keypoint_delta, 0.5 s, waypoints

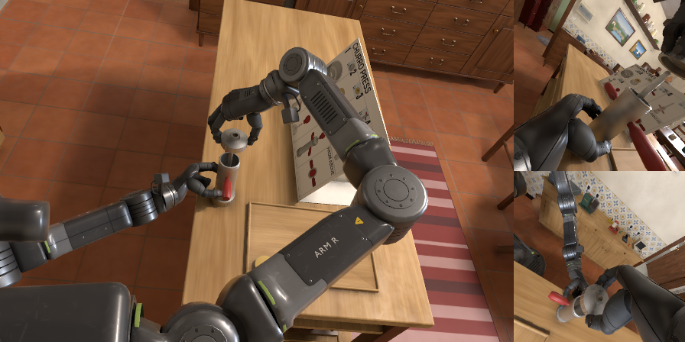R 61 647 599, 0 100 0, -100 0 5, 52, tips 16 12 124, 23 80 125, 6 79 125, -10 43 56, -22 42 51. L 56 824 602, 97 23 4, 4 0 -100, 43, tips 15 -17 124, 24 -75 125, 6 -75 126, -10 -43 56, -22 -42 51. Base. Camera 888, 13 78 62, 99 -17 0

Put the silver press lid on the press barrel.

R499531502485500501516500499t502533493i498484497m500484495r499500500l501499501 L500500500499500515501500485t505454482i497525493m499523492r500501500l501501501
